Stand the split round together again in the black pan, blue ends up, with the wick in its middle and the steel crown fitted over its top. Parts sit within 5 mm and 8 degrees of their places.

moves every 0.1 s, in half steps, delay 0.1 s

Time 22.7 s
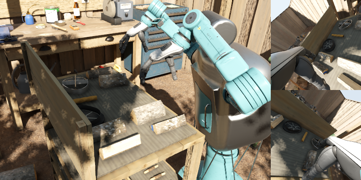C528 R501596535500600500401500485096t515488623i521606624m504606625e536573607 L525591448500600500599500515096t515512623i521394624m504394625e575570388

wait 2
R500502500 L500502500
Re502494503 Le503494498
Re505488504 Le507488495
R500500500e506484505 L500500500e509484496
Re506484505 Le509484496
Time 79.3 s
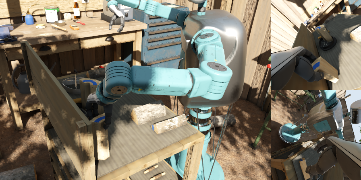C528 R470594626473591469579502438061t515509625i521584625m504585626e528567656 L477613410500600499571500429035t516479624i521428625m504429625e559574412

hold
L491474516500490500500t500483496i500512497m501505499
L483448531501478502500t501480495i500514496m501506498
L476426546501470504500t501478495i500515496m500507498
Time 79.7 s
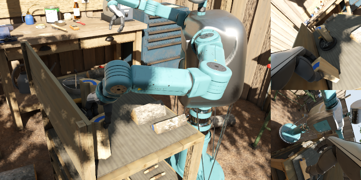C528 R470594626473591469579502438061t515509625i521584625m504585626e528567656 L476612411500600500572500431035t516479624i521429625m504429625e558574412

L472416551501464504500
L470410555500462503500
L469408556501462502500
L468408559502460503500e458486510
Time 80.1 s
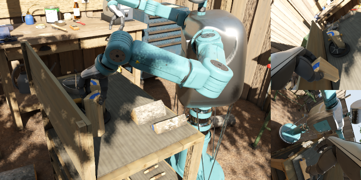C528 R470594626473591469579502438061t515509625i521584625m504585626e528567656 L470593423498600499588502453034t515478624i521429625m504430625e555572412

L468410559501460504500e450480516
L465418566500460503500
L460432572500460503500
L454464584500460503500
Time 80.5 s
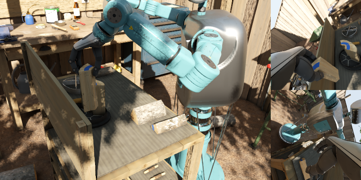C528 R470594626473591469579502438061t515509625i521584625m504585626e528567656 L464577434496600498597503476034t515478624i521429625m504430625e547569415

L451500588500460503500
L454538584500462503500
L458564576500462503500
L462578571500460503500
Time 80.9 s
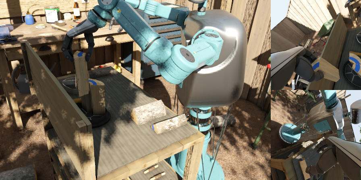C528 R470594627473591469579502438061t515509625i521584625m504585626e528567656 L454576451495600496600505504034t515478624i521429625m504430625e534568423

L465582566498460504500
L470586558498464504500e460522533
L475588544500468503500
L486578525501480502500
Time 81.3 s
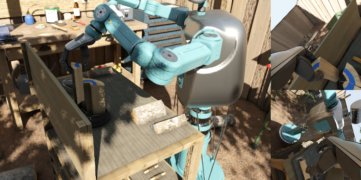C528 R470594627473591469579502438061t515509625i521584625m504585626e528567656 L446595466494600493594508534034t515478624i521429625m504430625e523574431

L495564511
L500536503
Lt503478494
hold
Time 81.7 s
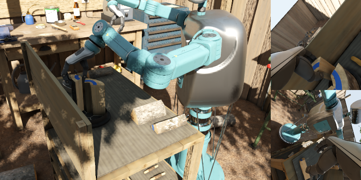C528 R470594626473591469579502438061t515509625i521584625m504585626e528567656 L445606468494600493591508540034t515478624i521429625m504430625e522578432

hold
hold
L502500499499498498500
L503504498498496497500
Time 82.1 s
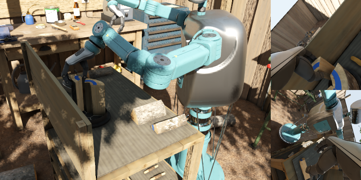C528 R470594626473591469579502438061t515509625i521584625m504585626e528567656 L445606468494600493591508540034t516478624i521429625m504430625e522578432

L503512498498496497500
L502518499
L500522500
L500524500
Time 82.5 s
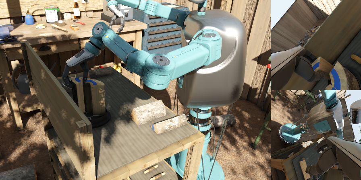C528 R470594626473591469579502438061t515509625i521584625m504585626e528567656 L446609468496600492591507542034t516478624i521429625m504430625e522578432

L500526500
L500522500
L500514500
L500508500
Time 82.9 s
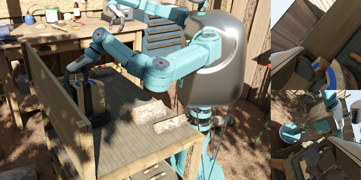C528 R470594626473591469579502438061t515509625i521584625m504585626e528567656 L445614468496600492591507542034t516478624i521429625m504430625e522580432

L500504500
hold
hold
hold
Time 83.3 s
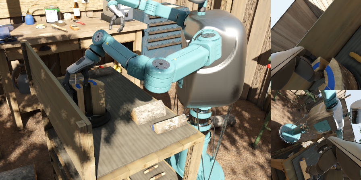C528 R470594626473591469579502438061t515509625i521584625m504585626e528567656 L445615468496600492591507542034t516478624i521429625m504430625e523581432

Lt501489498i499507499m500503500
Lt500499500i500501500m500501500
Lt500501500i500499500m500499500
L500500500t500501500i500499500m500498500
Lt500501500i500498500m500497500
Lt500502500i500497500m500497500
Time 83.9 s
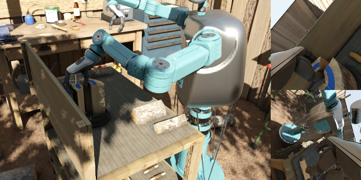C528 R470594626473591469579502438061t515509625i521584625m504585626e528567656 L445615468496600492591507542038t516481625i521427625m504428626e523581432

Lt500505500i500494500m500495500
Li500496500
Lt500502500
hold
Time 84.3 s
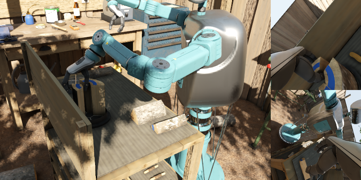C528 R470594626473591469579502438061t515509625i521584625m504585626e528567656 L445615467496600492591507542047t516484625i521422626m504423626e523581432

hold
hold
L500476500
L500450500
L500428500e492466506
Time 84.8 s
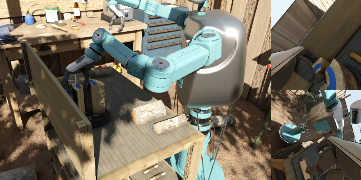C528 R470594626473591469579502438061t515509625i521584625m504585626e528567656 L445612467496600492591507542047t516485625i521422626m504422626e522581432

L500420500
L500424500
L500440500
L500466500
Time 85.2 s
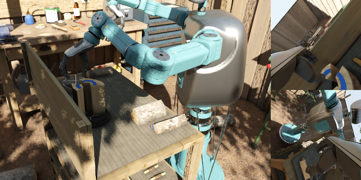C528 R470594627473591469579502438061t515509625i521584625m504585626e528567656 L445597467496600492591507542047t516485625i521422626m504422626e521574433

hold
L500498500
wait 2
B500499502
B500498509
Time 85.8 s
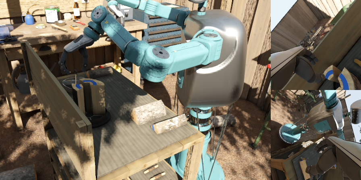C528 R470594626473591469579502438061t515509625i521584625m504585626e528567656 L445594467496600492591507542047t516485625i521422626m504422626e520572434

B500497519
B501496529
B501495538
B501494546
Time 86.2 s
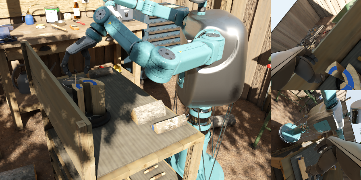C528 R466594621475591468582502442061t515509625i521584625m504585626e522567653 L450594461497600492588507546047t516485625i521422626m504422626e526572431

B501493554
B501492561
B501491567
B502490572
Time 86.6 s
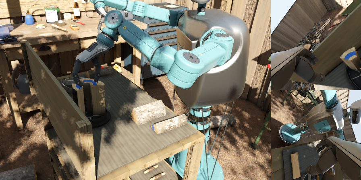C528 R455594602480591464590502456061t515509625i521584625m504585626e506567642 L464594441498600491580507560047t516485625i521422626m504422626e544572424

B502489576
B502489578
B502489579
B502489580
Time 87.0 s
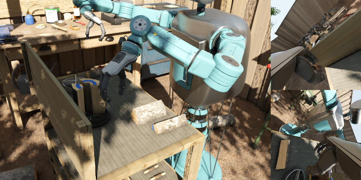C528 R445594573489591461597502478061t515509625i521584625m504585626e485567623 L490594418500600491564507576047t516485625i521422626m504422626e572572420

B501489579
B501489577
B502490573
B502491568
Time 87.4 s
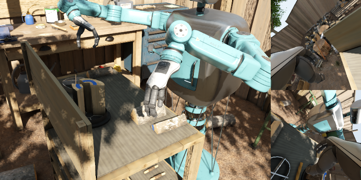C528 R442594540499591459600502502061t515509625i521584625m504585626e469567599 L523594401502600491544507589047t516485625i521422626m504422626e602572422

B501492563
B501492556
B501493548
B501494540
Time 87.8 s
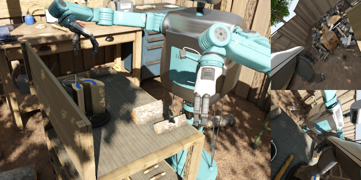C528 R446594514507591460598502521061t515509625i521584625m504585626e460567577 L552594393504600492526507596047t516485625i521422626m504422626e625572429

B501496531
B500497522
B500498512
hold
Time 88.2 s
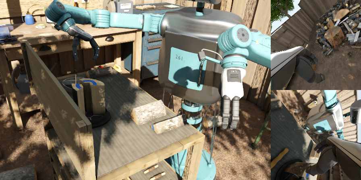C528 R449594501511591461595502531061t515509625i521584625m504585626e457567565 L567594391505600492516507598047t516485625i521422626m504422626e636572434

hold
hold
hold
R526508484503510500500t500498500i500503500m500502499
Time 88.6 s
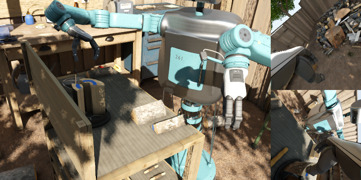C528 R449594500511591461595502531061t515509625i521584625m504585626e457567564 L568594391505600492516507599047t516485625i521422626m504422626e637572435

R553518468507522500500t500496500i500504500m500504499
R577524456510532500500i500504500
R588524448510536500500m500502500e497510510
R595522444512538499500e500504497
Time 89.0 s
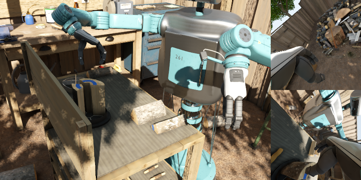C528 R458597495505593464598502518067t515506625i521588625m504588625e456569566 L568594391505600492516507599047t516485625i521422626m504422626e637572435

R596520442512538496500e504502485
R596516442512538496500e507500475
R598512441509540496500e509494467
R598506441509540496500e513490459
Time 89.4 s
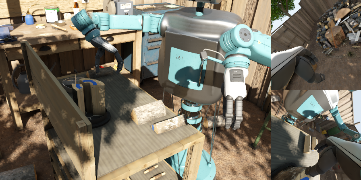C528 R477602483497596472600501491068t515505625i521588625m504589625e457569564 L568594391505600492516507599047t516485625i521422626m504422626e637572435

R597502440511538495500e518484453
R597498440510538493500
R598500441510538493500
R595502441509540491500
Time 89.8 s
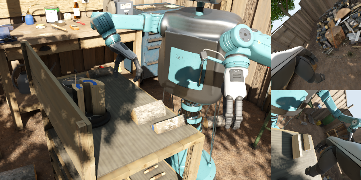C528 R497603471493598481593499464068t515505625i521588625m504589625e461566554 L568594391505600492516507599047t516485625i521422626m504422626e637572435

R595506441507540493500e536474443
R592520443507538493500e540476443
R585538448508538490500e541484444
R568562457508538490500e534504454
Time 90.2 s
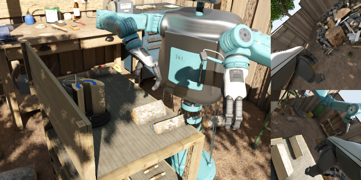C528 R516604460494599489580498440068t515505625i521588625m504589625e468562542 L568594391505600492516507599047t516485625i521422626m504422626e637572435

R550584467506538491500e525518466
R530598479505538489500e514528478
R515602490503536490500e509532484
R504588495503526493500e503530493
